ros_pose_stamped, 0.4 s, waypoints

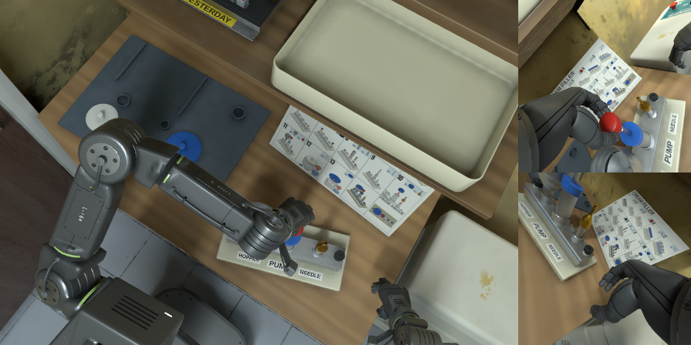R 452 -339 127, 0 0 -100, 77 64 0, 33, tips 13 17 104, 20 62 105, 5 62 105, -8 34 55, -18 32 50. L 441 -86 259, 0 0 -100, -98 21 0, 29, tips 13 -18 104, 20 -60 105, 5 -60 105, -8 -35 48, -18 -34 43. Base. Camera 182 -125 1251, 29 17 -94, 60 -79 5
right_pose: {position: {x: 0.4522, y: -0.3389, z: 0.1269}, orientation: {x: -0.424, y: -0.906, z: -0.002, w: 0.001}}
right_gripper: {position: 0.0327}
right_thumb: {thumb_x: 0.0130, thumb_y: 0.0165, thumb_z: 0.1042}
right_index: {index_x: 0.0197, index_y: 0.0616, index_z: 0.1052}
right_middle: {middle_x: 0.0052, middle_y: 0.0620, middle_z: 0.1053}
right_ring: {ring_x: -0.0080, ring_y: 0.0340, ring_z: 0.0552}
right_little: {little_x: -0.0176, little_y: 0.0325, little_z: 0.0497}
left_pose: {position: {x: 0.4406, y: -0.0863, z: 0.2589}, orientation: {x: -0.628, y: 0.778, z: 0.001, w: 0.002}}
left_gripper: {position: 0.0292}
left_thumb: {thumb_x: 0.0127, thumb_y: -0.0181, thumb_z: 0.1042}
left_index: {index_x: 0.0200, index_y: -0.0599, index_z: 0.1053}
left_middle: {middle_x: 0.0048, middle_y: -0.0599, middle_z: 0.1049}
left_ring: {ring_x: -0.0084, ring_y: -0.0347, ring_z: 0.0476}
left_little: {little_x: -0.0183, little_y: -0.0344, little_z: 0.0432}
base: {forward: 0.0000, left: 0.0000, turn_left: 0.000}

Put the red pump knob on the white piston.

right_pose: {position: {x: 0.4532, y: -0.3378, z: 0.1268}, orientation: {x: -0.424, y: -0.906, z: -0.002, w: 0.001}}
right_gripper: {position: 0.0329}
right_thumb: {thumb_x: 0.0137, thumb_y: 0.0160, thumb_z: 0.1041}
right_index: {index_x: 0.0199, index_y: 0.0619, index_z: 0.1052}
right_middle: {middle_x: 0.0056, middle_y: 0.0615, middle_z: 0.1048}
right_ring: {ring_x: -0.0080, ring_y: 0.0340, ring_z: 0.0547}
right_little: {little_x: -0.0174, little_y: 0.0324, little_z: 0.0497}
left_pose: {position: {x: 0.4394, y: -0.0869, z: 0.2539}, orientation: {x: -0.628, y: 0.778, z: -0.002, w: -0.001}}
left_gripper: {position: 0.0143}
left_thumb: {thumb_x: 0.0136, thumb_y: -0.0358, thumb_z: 0.1001}
left_index: {index_x: 0.0188, index_y: -0.0503, index_z: 0.1033}
left_middle: {middle_x: 0.0048, middle_y: -0.0524, middle_z: 0.1030}
left_ring: {ring_x: -0.0084, ring_y: -0.0348, ring_z: 0.0474}
left_little: {little_x: -0.0177, little_y: -0.0337, little_z: 0.0439}
